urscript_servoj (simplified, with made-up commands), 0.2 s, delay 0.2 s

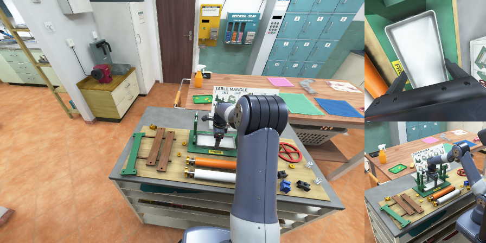R joints -5 47 71 0 61 94, 588 44 44, 0 0 -100, 100 2 0, 96. Torso joints 488. Base. Camera 25 165 662, 75 10 -66, 14 -99 0
servoj([-0.0812, 0.8217, 1.2430, 0.0046, 1.0724, 1.6347])
rq_move(32)
set_torso([0.488])
set_base([0.000, 0.000, 0.0000])

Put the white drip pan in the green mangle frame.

servoj([-0.0819, 0.8197, 1.2522, 0.0046, 1.0575, 1.6353])
rq_move(0)
